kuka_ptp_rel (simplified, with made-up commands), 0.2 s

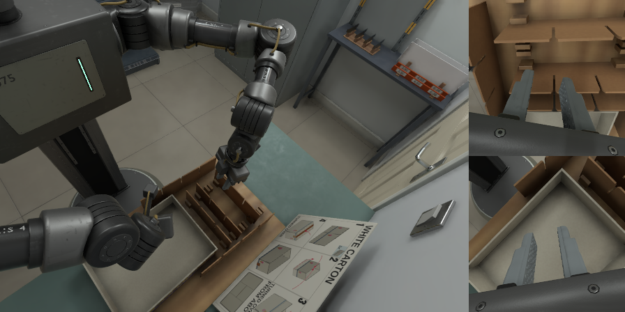R joints 112 6 -124 95 -37 38 -137, 459 2 199, -34 28 -90, 58 81 4, 26. L joints 97 42 -104 111 -71 7 51, 480 245 142, -5 -16 -99, 95 -31 1, 31. Torso joints 771. Base. Camera 675 -67 852, -28 48 -83, 71 69 16

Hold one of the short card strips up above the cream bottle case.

R: PTP_REL {A1 -4.81, A2 6.01, A3 4.27, A4 -1.32, A5 1.23, A6 3.57, A7 9.53}
L: PTP_REL {A1 0.60, A2 -5.13, A3 -0.87, A4 -2.55, A5 -0.69, A6 0.29, A7 -13.37}
L: GRIP(24.9)
SET_torso({t1 0.9})
